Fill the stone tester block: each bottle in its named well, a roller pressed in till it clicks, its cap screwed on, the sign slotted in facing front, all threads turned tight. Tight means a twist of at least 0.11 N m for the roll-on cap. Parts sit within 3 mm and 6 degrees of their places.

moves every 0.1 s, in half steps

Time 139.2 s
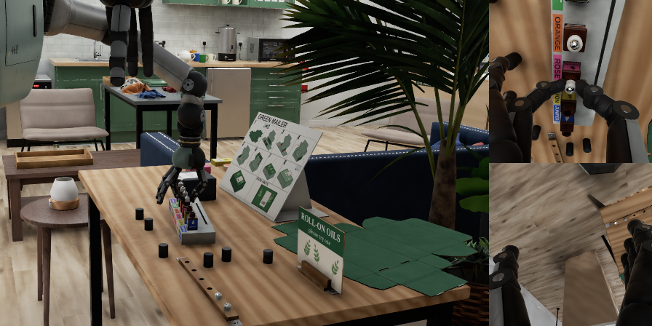C513 R461516466500600500494500600126t500425645i523574647m500574647r477574647e410443412 L463618658497600500597503522008t500513643i523423645m500488645r477423645e407505678

L500500500m500535478
L498500500
Lt500477488
hold
hold
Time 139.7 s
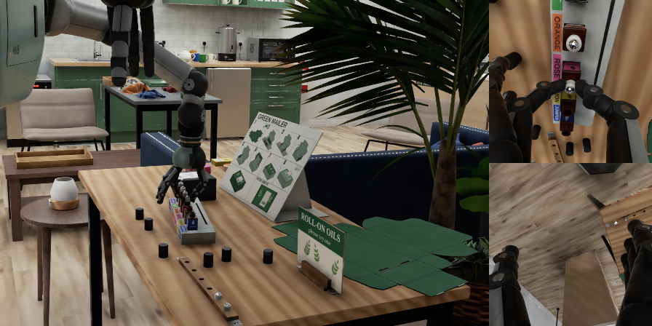C513 R461516466500600500494500600126t500425645i523574647m500574647r477574647e410443412 L464618658496600500597504522008t500513643i523423645m500488645r477423645e407505678

hold
L498498500
hold
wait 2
L498500498t500479489m500532481
L495502497t500490496m500516493
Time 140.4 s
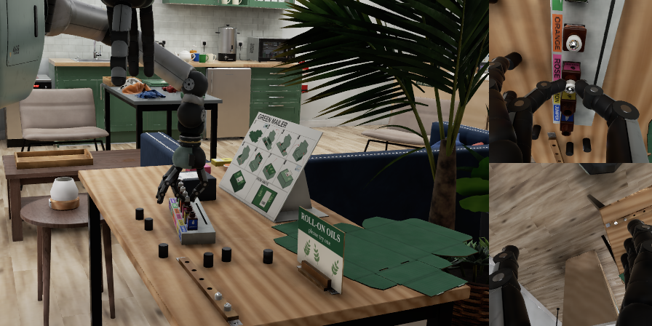C513 R461516466500600500494500600126t500425645i523574647m500574647r477574647e410443412 L463618658496600500597504522008t500514643i523423645m500488645r477423645e407505678

Lt500501500m500501500
L496502499500502500500m500499500
hold
L496500501t500500499
L498492498t500502500i500498499m500499500r500498499
